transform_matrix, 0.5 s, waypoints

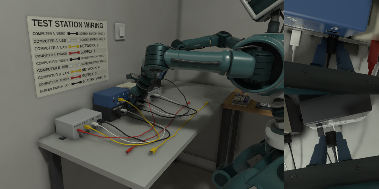R 586 -167 160, 47 1 -88, 2 -100 0, 19. L 612 107 50, 51 0 -86, 0 -100 0, 19. Base. Camera -21 1003 420, 52 -81 -27, -84 -54 1
right matrix: 0.884 0.018 0.467 0.586 0.015 -1.000 0.011 -0.167 0.467 -0.003 -0.884 0.160; gripper: 0.019
left matrix: 0.861 -0.004 0.508 0.612 -0.006 -1.000 0.002 0.107 0.508 -0.005 -0.861 0.050; gripper: 0.019
base: 0.000 0.000 0.000

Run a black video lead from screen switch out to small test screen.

right matrix: 0.884 0.019 0.467 0.592 0.015 -1.000 0.011 -0.153 0.467 -0.002 -0.884 0.116; gripper: 0.000
left matrix: 0.863 -0.004 0.506 0.610 -0.006 -1.000 0.002 0.107 0.506 -0.005 -0.863 0.050; gripper: 0.000
